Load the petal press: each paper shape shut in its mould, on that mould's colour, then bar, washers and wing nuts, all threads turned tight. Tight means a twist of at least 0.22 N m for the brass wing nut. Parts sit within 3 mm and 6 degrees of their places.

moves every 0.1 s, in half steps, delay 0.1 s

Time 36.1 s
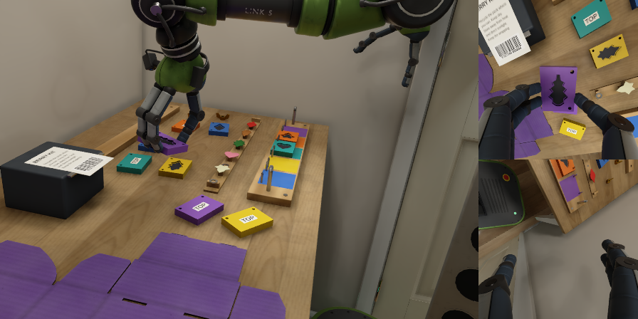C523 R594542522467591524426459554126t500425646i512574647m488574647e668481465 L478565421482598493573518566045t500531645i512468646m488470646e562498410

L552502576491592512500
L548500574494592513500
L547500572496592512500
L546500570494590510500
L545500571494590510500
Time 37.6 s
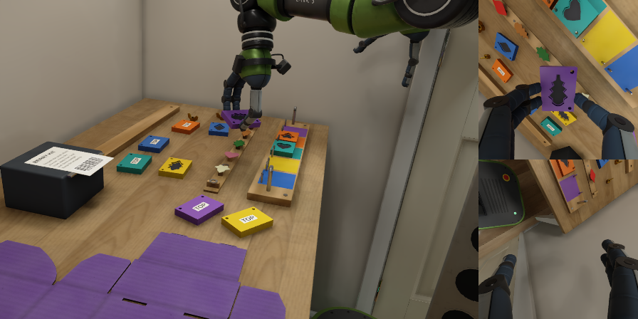C523 R594542522467591524426459554126t500425646i512574647m488574647e668480465 L506566465484596525530529409045t500531645i512468646m488470646e566498402

L551498565488590503500
L550498568489592504500
L551498570489592504500
L552498572489592504500
L551496574487590505500
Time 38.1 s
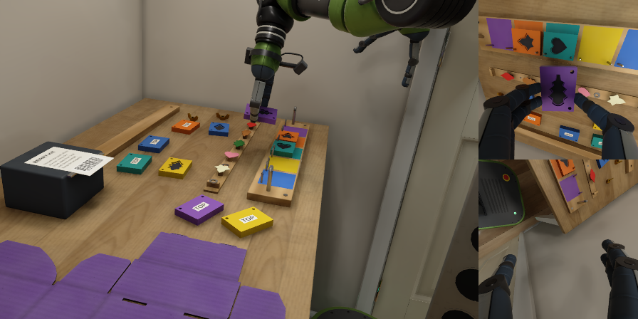C523 R594542522467591524426459554126t500425646i512574647m488574647e668480465 L517565479498597522468521407045t500531645i512468646m488470646e561498406

L553498578488590507500
L554498582488590507500
L556498586489592509500
L554500591492592510500
L555502596492592510500
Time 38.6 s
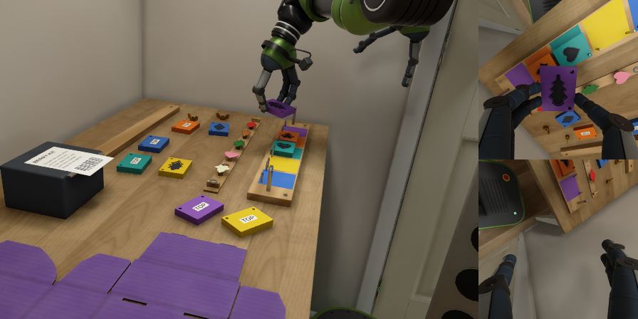C523 R594542522467591524426459554126t500425646i512574647m488574647e668480465 L528565495504599512418510444045t500531645i512468646m488470646e558498415

L556512597493590511500
L556522597493590511500
L552540588494588510500
L546556573493582509500
L533558548494564506500
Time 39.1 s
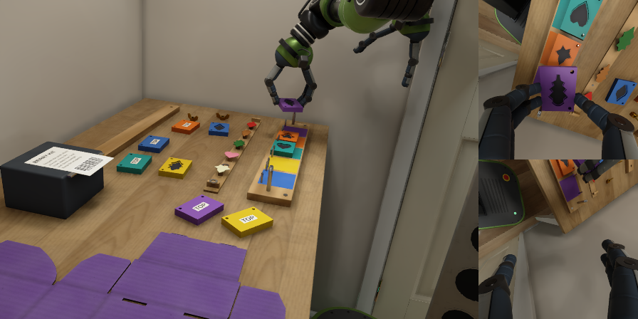C523 R595542522467591524426459554126t500425646i512574647m488574647e668480465 L538570514502600504400502504045t500531645i512468646m488470646e559497428

L521548527495546503500
L509534511
L504524502500512500500
L502516499
hold
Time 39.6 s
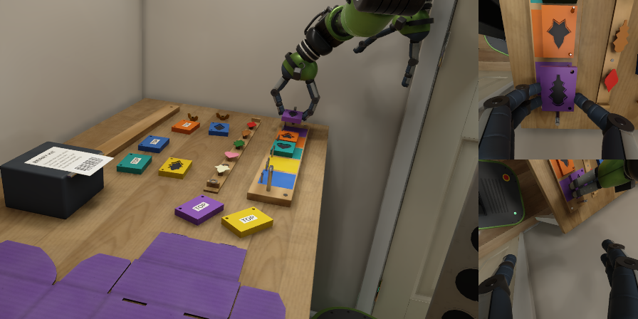C523 R595542522467591524426459554126t500425646i512574647m488574647e668480465 L542578519500600500405500530045t500531645i512468646m488470646e559496432

hold
hold
hold
L499500498
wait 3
L501500497498500501500t500485497
hold
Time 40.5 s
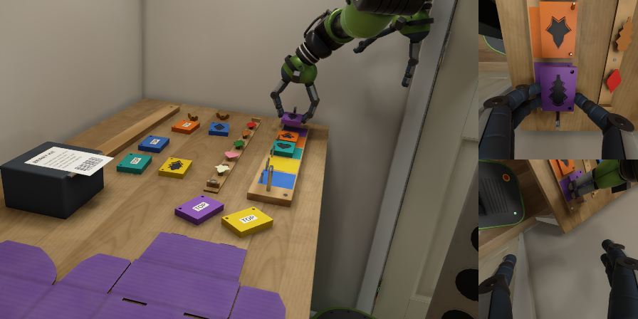C523 R595542522467591524426459554126t500425646i512574647m488574647e668480465 L542579519500600500405500530045t500531645i512468646m488470646e559496432

L501502497497500499500
L500504496496498498500
L498508497
L498510497
L499512498
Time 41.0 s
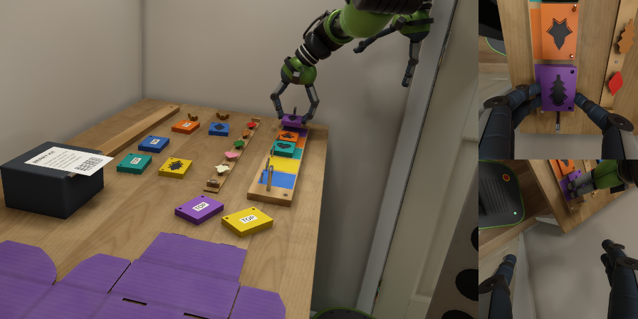C523 R595542522467591524426459554126t500425646i512574647m488574647e668480465 L542581519501600498404502530045t500531645i512468646m488470646e559495433

L499514498
L502514499
L502514499
L501514497
L499514498
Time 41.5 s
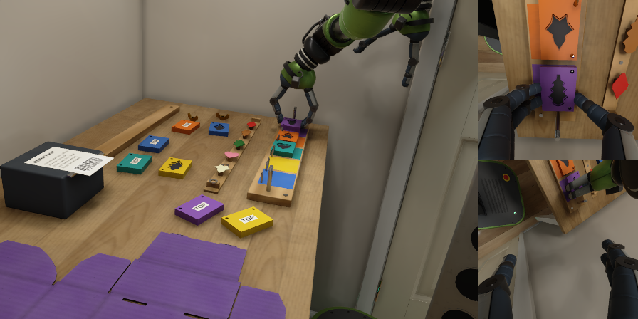C523 R595542522467591524426459554126t500425646i512574647m488574647e668480465 L542584519501600498404502530045t500531645i512468646m488470646e559495435

L499512498
L499512498
hold
L502504499
hold
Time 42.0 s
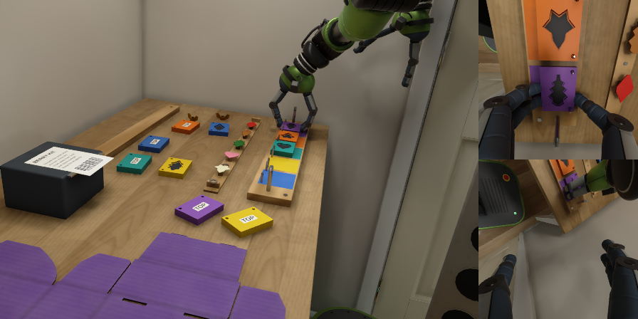C523 R595542522467591524426459554126t500425646i512574647m488574647e668480465 L542586519501600498404501529045t500531645i512468646m488470646e559495436

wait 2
Lt500493499i500507499m500507499
Lt500501500i500501500m500501500
Lt500502500i500498500m500498500
L499502498t500503500i500497500m500497500
Lt500503500i500496500m500496500
Lt500505500i500496500m500494500
Lt500506501m500493500
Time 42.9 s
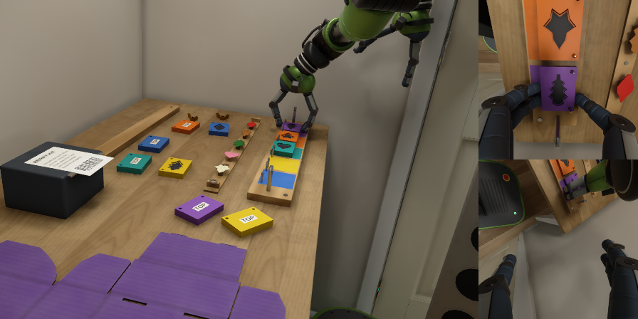C523 R595542522467591524426459554126t500425646i512574647m488574647e668480465 L542586519501600498404501530051t500534645i512465647m488467646e559495436

Lm500493500
Lt500502500
L501500497i500498500m500496500
hold
hold
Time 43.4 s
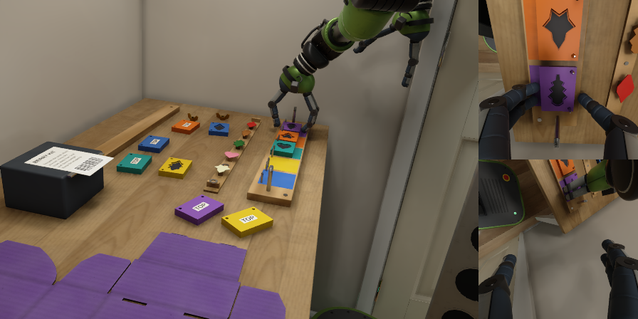C523 R595542522467591524426459554126t500425646i512574647m488574647e668481465 L542586519501600498404502529060t500539645i512463646m488460646e559495436

L501492497
L501480497i500498500m500500501
L482460497500498500500i500499500m500502500
L448440494500492500500i500501500m500503500
L408438490501484502500i500501500
L375454486501478502500
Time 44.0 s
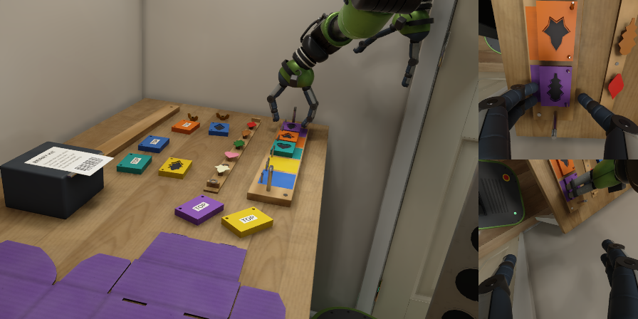C523 R595542522467591524426459554126t500425646i512574647m488574647e668480465 L537579519501600498404502527060t500539645i512462646m488461646e557496433

L355476484501474502500
L345492483501472502500
L346504484502474503500
L353516483500476504500
L380524486499480503500
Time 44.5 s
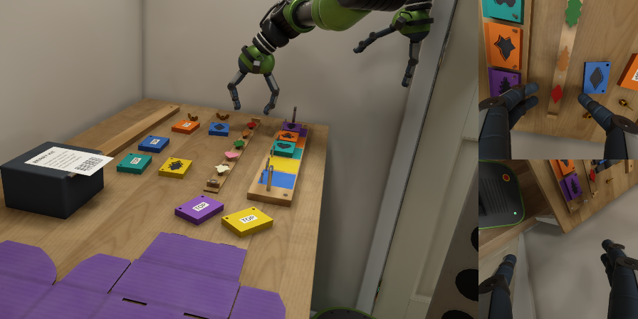C523 R594542522467591524426459554126t500425646i512574647m488574647e668480465 L508576516501600499400501510060t500539645i512462646m488462646e550494437

L419532490499486503500
L456532493501492502500
L484526496
L496518498
L501510497
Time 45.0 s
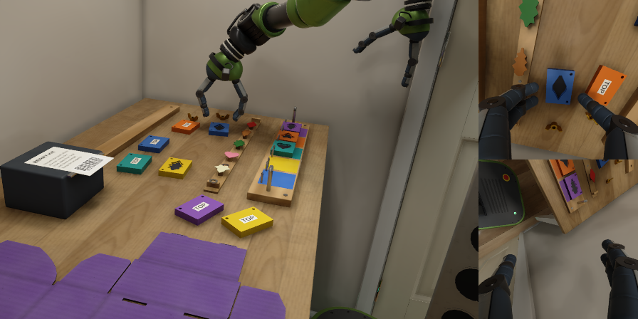C523 R594542523467591524426459554126t500425646i512574647m488574647e668480465 L494582514500600499400500502060t500539645i512462646m488462646e545492442

L501506497
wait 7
L501500497
hold
hold
L501510497
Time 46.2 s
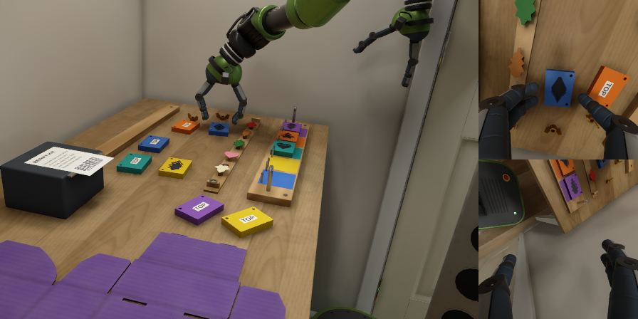C523 R594542522467591524426459554126t500425646i512574647m488574647e668480465 L494583514500600499400500502060t500539645i512462646m488462646e545492442

L501522497
L502530499
L500530500
L500524500
L500518500
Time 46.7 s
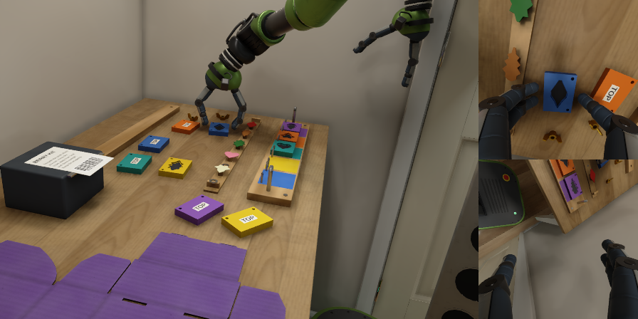C523 R594542522467591524426459554126t500425646i512574647m488574647e668480465 L494588514500600499400500502060t500539645i512462646m488462646e543490445

L501512497
hold
hold
Lt500496500i500504500m500504500
Lt500495500i500505500m500505500
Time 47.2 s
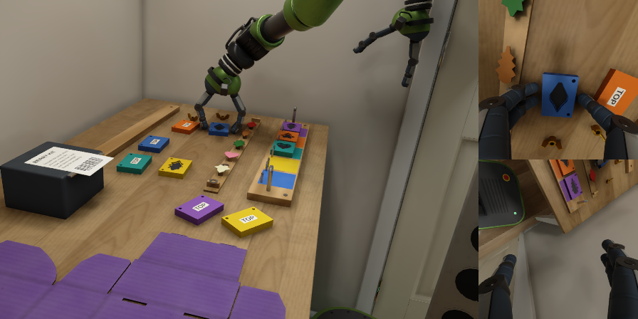C523 R595542522467591524426459554126t500425646i512574647m488574647e668480465 L494590514500600500400500502059t500539645i512463646m488462646e543490447

hold
Lt500495500i500505500m500505500
Lt500495500i500505500m500505500
Li500505500
Lt500501500i500501500m500505500
Lt500495499i500504499m500504499
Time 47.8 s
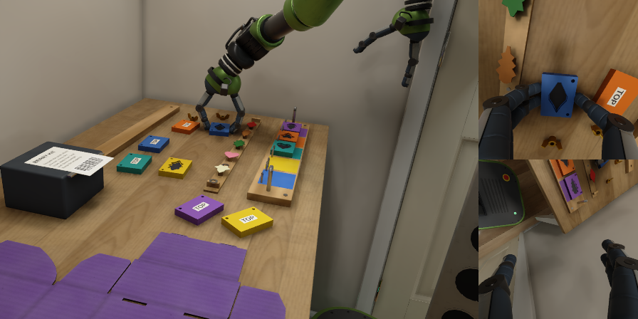C523 R595542522467591524426459554126t500425646i512574647m488574647e668480465 L494590514500600500400500502047t500532645i512468646m488469646e543490446

Lt500488497i500509498m500508498
Lt500482496i500512498m500511498
Li500512498
Lt500484496i500513498m500513498
hold
Li500514497
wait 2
L502488499
L501470495
L510440473500502500500
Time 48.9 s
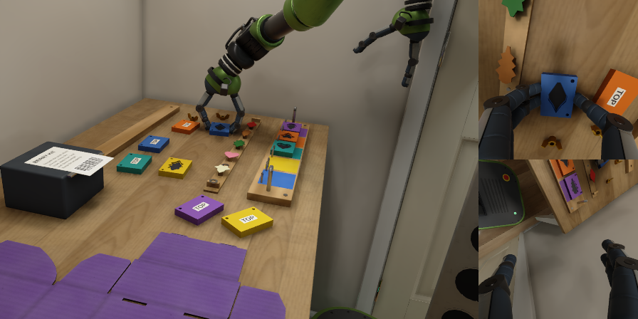C523 R594542523467591524426459554126t500425646i512574647m488574647e668481465 L494589514500600499400500502044t500530645i512468646m488468646e543490445

L521416446500504500500
L537420406500508500500
L551438374500510500500
L560466350500512500500
L563484339500514500500
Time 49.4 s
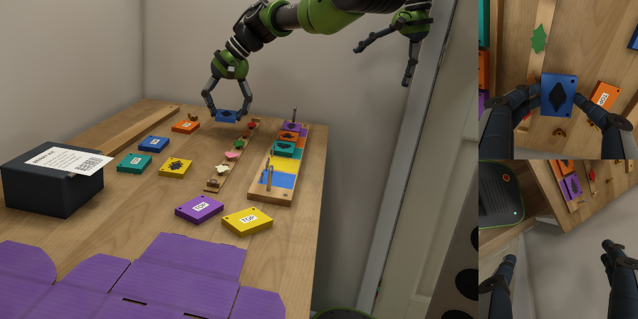C523 R595542522467591524426459554126t500425646i512574647m488574647e668480465 L500576499500600500400500506044t500530645i512468646m488468646e555498419

L563494337500514500500
L563498337500514500500
L564500338500514500500
L564500338498514501500
L563502344498512501500
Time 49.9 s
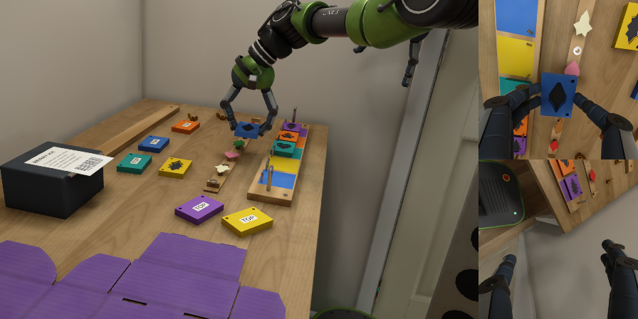C523 R594542522467591524426459554126t500425646i512574647m488574647e668481465 L513575466500600500401500516044t500530645i512468646m488468646e571495387

L558504351498510501500
L546512382500508500500
L532518418
L518522456
L509520480
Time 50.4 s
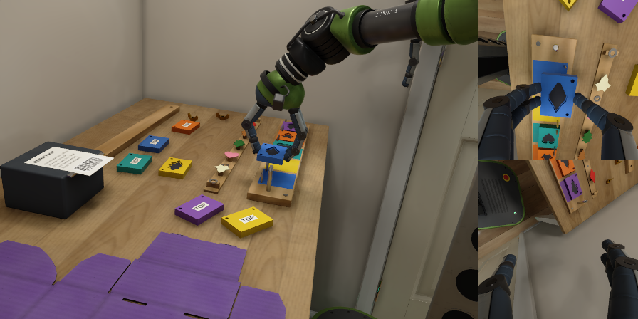C523 R595542522467591524426459554126t500425646i512574647m488574647e668481465 L523577441499600500402499522044t500530645i512468646m488468646e585486372

L501516495
L500510500
hold
L500502500
hold
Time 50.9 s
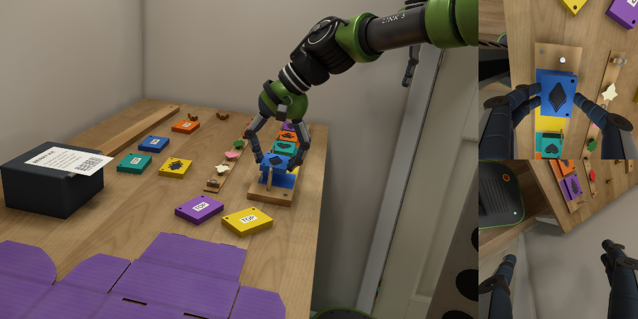C523 R595542522467591524426459554126t500425646i512574647m488574647e668480465 L524579440499600500402499522044t500530645i512468646m488468646e585486372

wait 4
L499500503
hold
hold
hold
L498500501
hold
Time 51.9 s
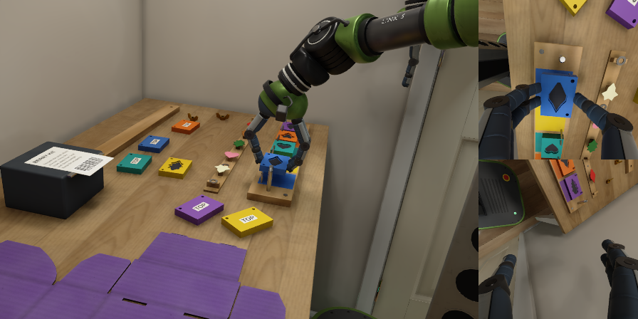C523 R595542522467591524426459554126t500425646i512574647m488574647e668480465 L524579440499600500402499522044t500530645i512468646m488468646e585486372

hold
L500500500
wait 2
L500502500499500498500
L501504502500500496500
L501508502
L501512502
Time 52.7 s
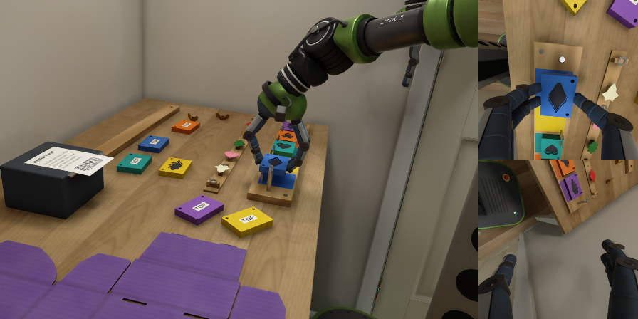C523 R595542522467591524426459554126t500425646i512574647m488574647e668480465 L524580440501600500402501522044t500530645i512468646m488468646e585487373

L500514500
L500514500
L500514500
L500514500
L500512500
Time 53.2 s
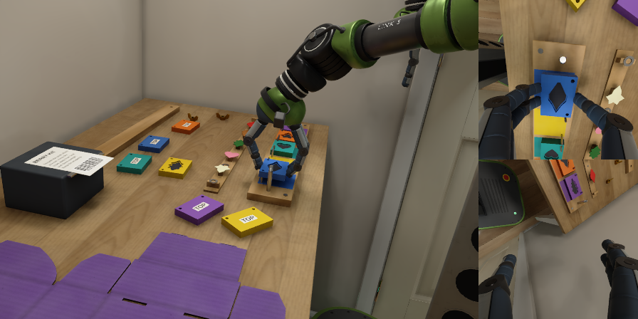C523 R595542522467591524426459554126t500425646i512574647m488574647e668480465 L524583440501600500402501522044t500530645i512468646m488468646e585487374

L500512500
L500514500
L500514500
L500510500
L500506500
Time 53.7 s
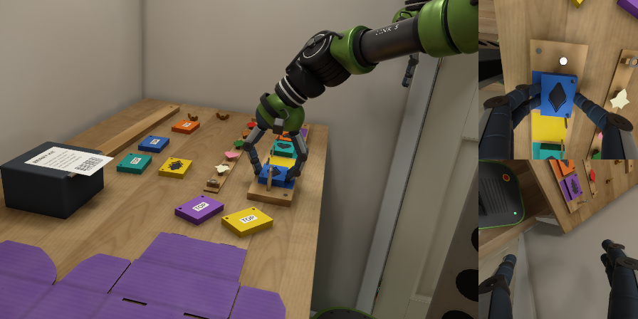C523 R595542522467591524426459554126t500425646i512574647m488574647e668480465 L524586440501600500402501522044t500530645i512468646m488468646e584488375

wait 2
Lt500487497i500512498
Lt500494499i500506499m500506499
Lt500501500i500499500m500499500
Lt500502500i500498500m500498500
Lt500503500i500497500m500497500
Lt500504500i500496500m500496500
Lt500506500i500495500m500495500
Lt500507501i500496500m500495500
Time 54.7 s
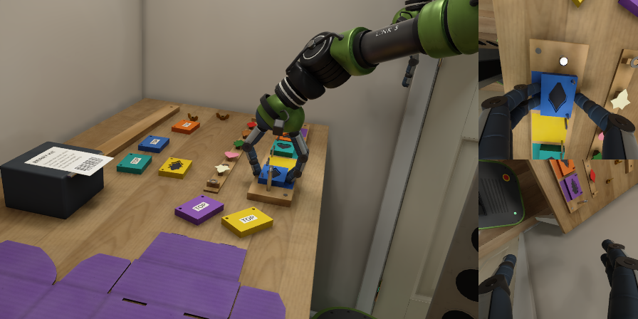C523 R595542522467591524426459554126t500425646i512574647m488574647e668480465 L524586440501600500402501522051t500534645i512465646m488465646e584488375

Lt500504500m500495500
Lt500501500i500497500m500496500
Lm500496500
L500500500i500497501m500497501
Lt500500501
L500490500m500499501
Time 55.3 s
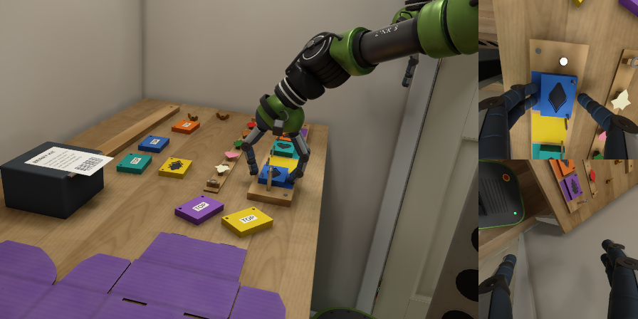C523 R595542522467591524426459554126t500425646i512574647m488574647e668480465 L524586440501600500402501522061t500538645i512461646m488460646e584488375

L498478501
L474456506i500501500m500502500
L435438513500498500500i500502500m500503500
L395442519500496500500
L363460524499494503500
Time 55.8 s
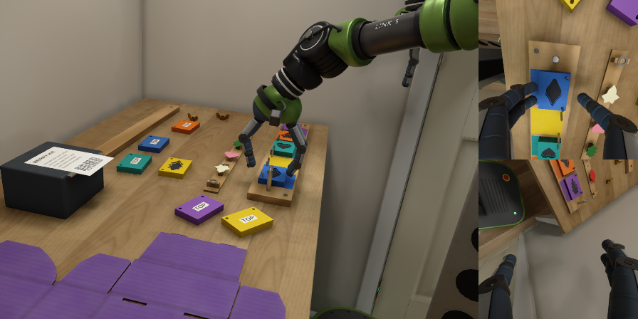C523 R595542522467591524426459554126t500425646i512574647m488574647e668480465 L518579441502600500402502521060t500539646i512461647m488461647e587489381

L345482525499494503500
L339494526499494503500
L342504524
L350516522499496503500
L384526516
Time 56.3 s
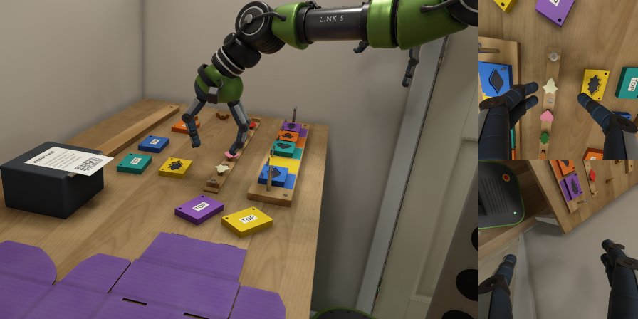C523 R595542522467591524426459554126t500425646i512574647m488574647e668480465 L488576446501600500402501518060t500539646i512462647m488462647e573497402

L423532511
L462532506
L486526504
L497518499
L502510499
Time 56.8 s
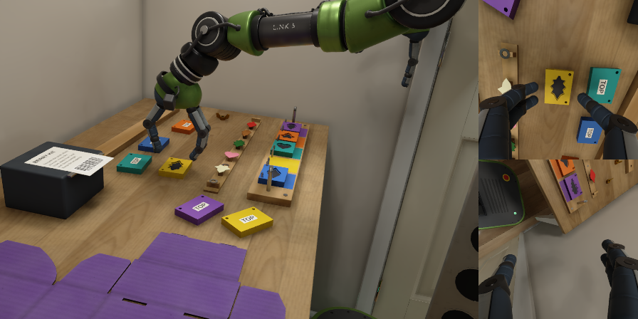C523 R594542522467591524426459554126t500425646i512574647m488574647e668480465 L474582448500600499401500517060t500539646i512462647m488462647e564498408

L502504499500498500500
hold
hold
hold
hold
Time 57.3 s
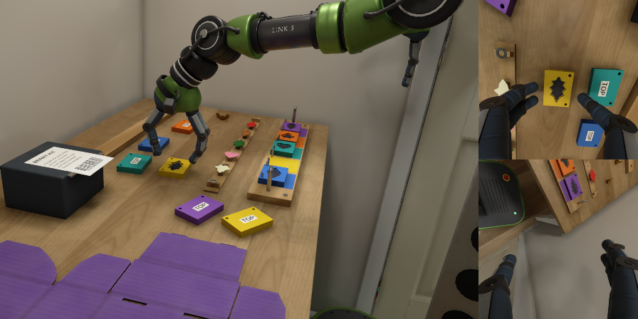C523 R594542522467591524426459554126t500425646i512574647m488574647e668480465 L475583448500600499401500516060t500539646i512462647m488462647e564498408

hold
hold
L502500499
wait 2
L502510499
L504522500
L503530501
L503530501
L503526501
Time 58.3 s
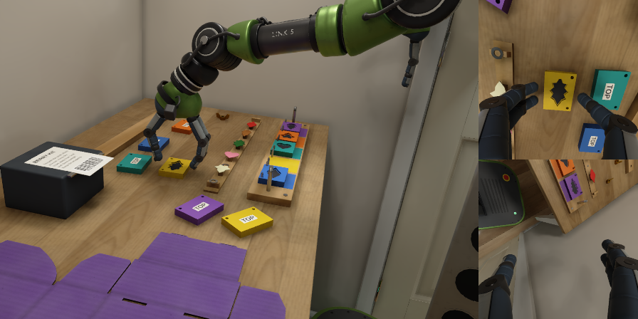C523 R594542522467591524426459554126t500425646i512574647m488574647e668480465 L475587448500600499401500516060t500539646i512462647m488462647e563498408

L502520499
L500512500
hold
hold
Lt500496500i500504500m500504500
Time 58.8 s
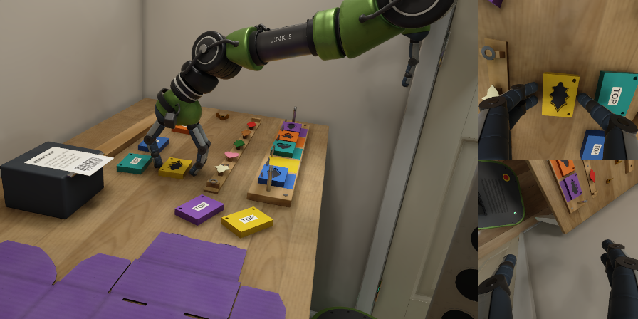C523 R595542522467591524426459554126t500425646i512574647m488574647e668480465 L475590448500600499401500516060t500539646i512462647m488461647e562498409

Lt500495500i500505500m500505500
Lt500495500
Lt500495500i500505500m500505500
Lt500494500i500506500m500505500
Lm500505500
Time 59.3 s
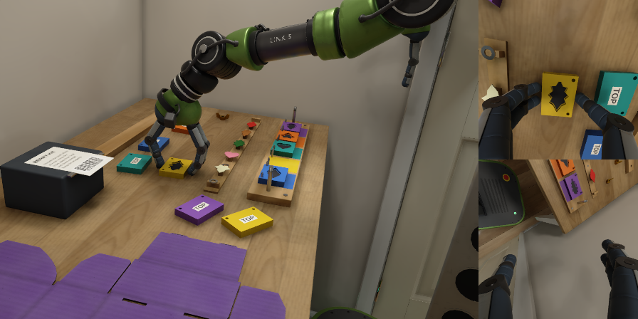C523 R595542522467591524426459554126t500425646i512574647m488574647e668480465 L475590448500600499401500516049t500533646i512467647m488466647e562498409

Lt500494500i500506500m500506500
Lt500496499i500503499m500502499
Lt500490497i500508498m500507498
Lt500484495i500512497m500511497
Lt500482495i500514497m500513497
Li500515497m500514497
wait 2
L502490499
L504474500
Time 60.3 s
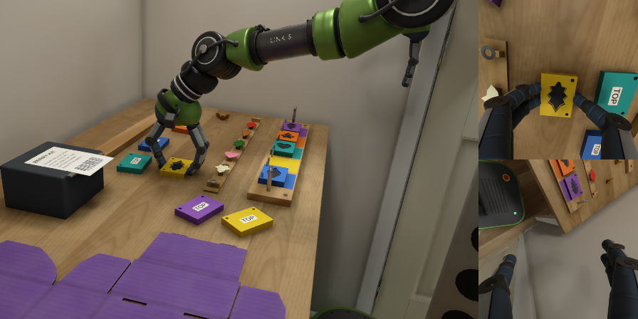C523 R594542522467591524426459554126t500425646i512574647m488574647e668481465 L475590448500600499401500516044t500530645i512468647m488468646e562498409

L519444505
L543420509501502502500
L579420516500504500500
L610438521500504500500
L631464524500504500500
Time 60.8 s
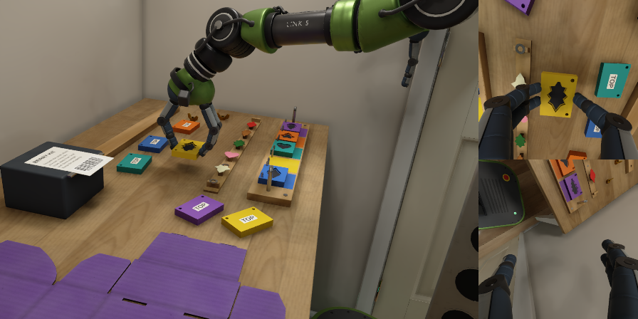C523 R594542522467591524426459554126t500425646i512574647m488574647e668481465 L485577451500600499402500517044t500530645i512468647m488468646e572497402

L641482525500504500500
L642494527500506500500
L642498527
L637504528502504499500
L628508524501504497500
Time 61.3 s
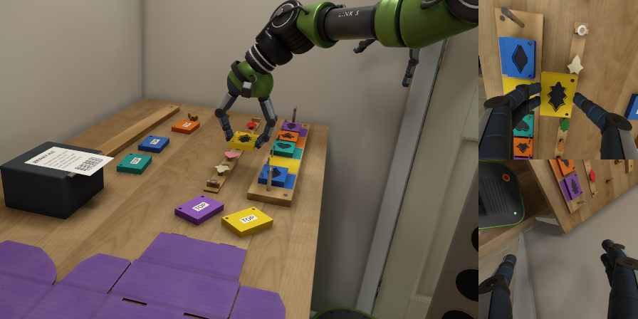C523 R595542522467591524426459554126t500425646i512574647m488574647e668481465 L514575456499600499402499520044t500530645i512468647m488468646e576493384

L599516518
L566520514
L535522507
L516520504
L505514501
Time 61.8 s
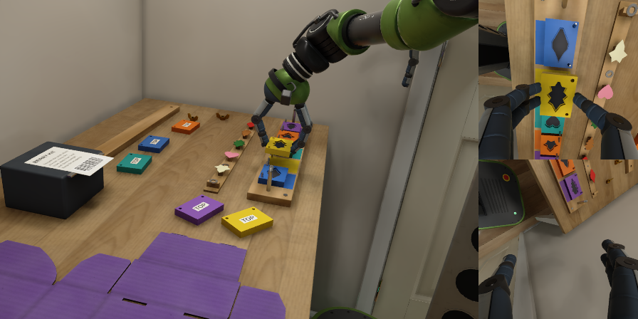C523 R595542522467591524426459554126t500425646i512574647m488574647e668480465 L528578459500600499402500522044t500530645i512468647m488468646e569492378

L501510502
hold
hold
L500500500
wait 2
L500500500
L499504503499498498500
L499508503
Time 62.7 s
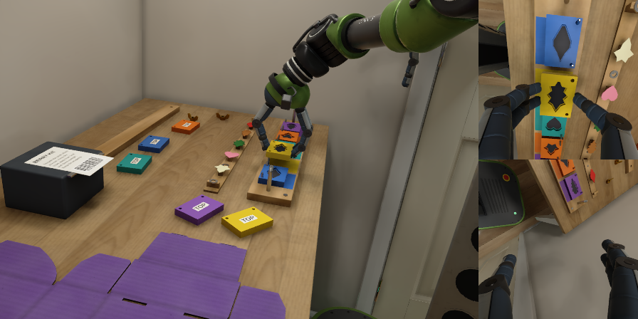C523 R595542522467591524426459554126t500425646i512574647m488574647e668480465 L528579459500600499402500522044t500530645i512468647m488468646e569493379

L499510503
L500512500497500499500
L500514500
L500514500
L500514500
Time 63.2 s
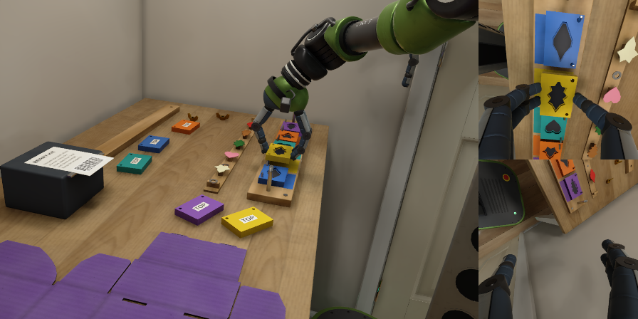C523 R595542522467591524426459554126t500425646i512574647m488574647e668480465 L528582459501600498402501521044t500530645i512468647m488468646e568493381

L500514500
L500514500
L500512500
L500512500
L500510500
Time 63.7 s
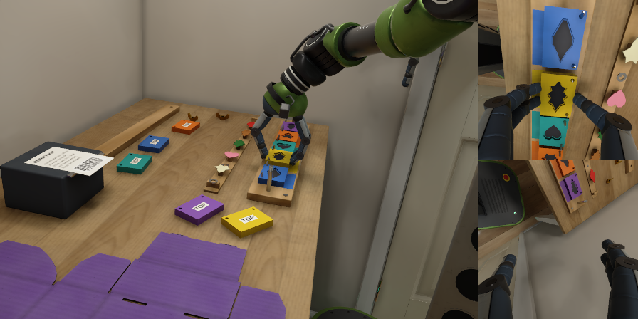C523 R595542522467591524426459554126t500425646i512574647m488574647e668480465 L528585459501600498402501521044t500530645i512468647m488468646e568494382

L500508500
hold
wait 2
Lt500492498i500508499m500507499
Lt500499500i500501500m500501500
Lt500502500i500499500m500498500
